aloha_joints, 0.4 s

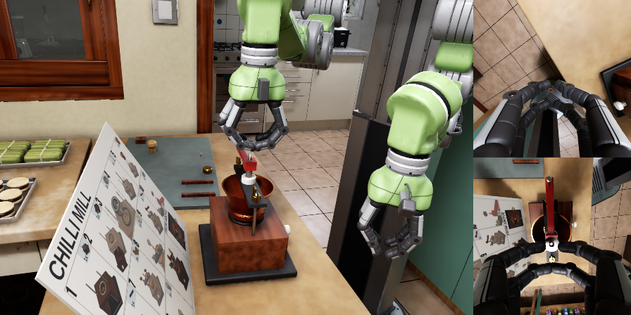R joints -33 48 43 23 117 151 -5, 575 118 249, -1 -1 -100, -91 43 0, 16, tips 18 -16 131, 18 16 131, -18 5 131, -18 -6 131. L joints 20 -25 79 62 113 157 -142, 436 330 116, 0 0 -100, 59 -81 0, 4, tips 18 10 147, 18 -10 147, -18 -10 147, -18 10 147. Torso joints 744. Base. Camera 935 569 490, -53 -74 -42, -82 57 5
[0.354, -0.435, 1.379, 1.081, 1.964, 2.733, -2.472, 0.03, 0.018, 0.010, 0.147, 0.018, -0.010, 0.147, -0.018, -0.010, 0.147, -0.018, 0.010, 0.147, -0.569, 0.832, 0.747, 0.402, 2.041, 2.640, -0.090, 0.13, 0.018, -0.016, 0.131, 0.018, 0.016, 0.131, -0.018, 0.005, 0.131, -0.018, -0.006, 0.131, 0.744, 0.000, 0.000, 0.000]

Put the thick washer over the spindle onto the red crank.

[0.353, -0.437, 1.381, 1.080, 1.963, 2.735, -2.473, 0.03, 0.018, 0.010, 0.146, 0.018, -0.010, 0.147, -0.018, -0.010, 0.147, -0.018, 0.010, 0.147, -0.594, 0.948, 0.545, 0.462, 2.126, 2.541, 0.017, 0.01, 0.018, -0.012, 0.129, 0.018, 0.010, 0.128, -0.018, 0.000, 0.128, -0.018, 0.000, 0.128, 0.744, 0.000, 0.000, 0.000]
